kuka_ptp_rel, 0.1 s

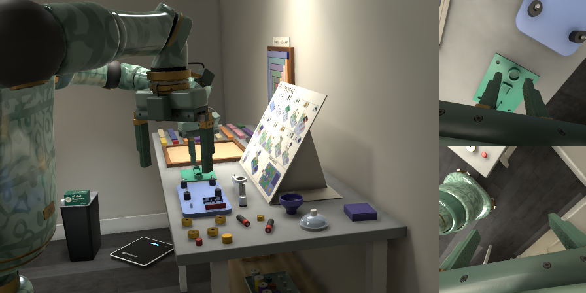R joints 112 43 -94 114 136 -110 43, 445 -172 216, 0 0 -100, 89 -45 0, 110. L joints 72 74 -74 101 110 -98 -10, 450 434 66, 0 1 -100, -91 -41 -1, 34. Torso joints 288. Base. Camera 533 -935 414, -2 97 -22, 100 0 -5

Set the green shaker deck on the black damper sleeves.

R: PTP_REL {A1 -0.04, A2 0.03, A3 0.01, A4 -0.05, A5 -0.02, A6 0.00, A7 -0.07}
L: PTP_REL {A1 -0.92, A2 1.05, A3 0.44, A4 -1.28, A5 -0.05, A6 0.95, A7 -6.85}
